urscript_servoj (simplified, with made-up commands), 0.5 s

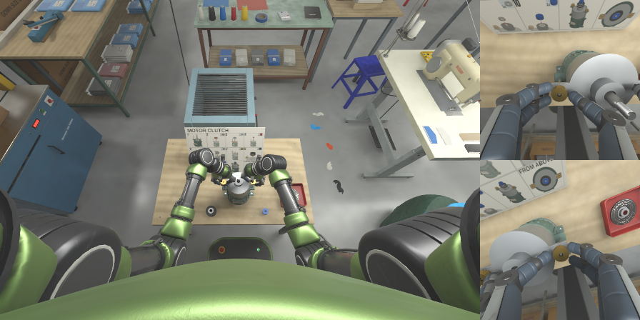R joints -16 -5 96 35 -72 113, 429 -62 942, 0 -2 -100, -23 -97 1, 25, tips 0 -22 146, 12 19 147, -12 20 147. L joints -12 -3 93 40 -87 94, 428 80 942, 0 0 -100, -12 -99 0, 24, tips 0 21 145, 12 -20 146, -12 -20 147. Torso joints 838. Base. Head 0 63. Camera 96 1 1824, 45 0 -89, 0 -100 0
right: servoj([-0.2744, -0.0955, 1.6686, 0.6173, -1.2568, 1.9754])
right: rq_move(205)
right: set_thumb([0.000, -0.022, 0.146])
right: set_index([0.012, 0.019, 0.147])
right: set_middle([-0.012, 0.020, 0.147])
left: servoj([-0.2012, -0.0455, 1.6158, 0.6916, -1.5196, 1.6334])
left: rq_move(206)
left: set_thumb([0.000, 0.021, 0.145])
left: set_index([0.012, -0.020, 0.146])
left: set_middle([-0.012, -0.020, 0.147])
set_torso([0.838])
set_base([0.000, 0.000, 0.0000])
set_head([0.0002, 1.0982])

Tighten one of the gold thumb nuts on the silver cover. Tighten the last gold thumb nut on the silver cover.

right: servoj([-0.2709, -0.0943, 1.6634, 0.6245, -1.2482, 1.9769])
right: rq_move(227)
right: set_thumb([0.000, -0.015, 0.143])
right: set_index([0.012, 0.011, 0.145])
right: set_middle([-0.012, 0.011, 0.145])
left: servoj([-0.1965, -0.0462, 1.6134, 0.7006, -1.5212, 1.6161])
left: rq_move(227)
left: set_thumb([0.000, 0.014, 0.142])
left: set_index([0.012, -0.011, 0.144])
left: set_middle([-0.012, -0.010, 0.144])
set_base([0.000, 0.000, -0.0004])
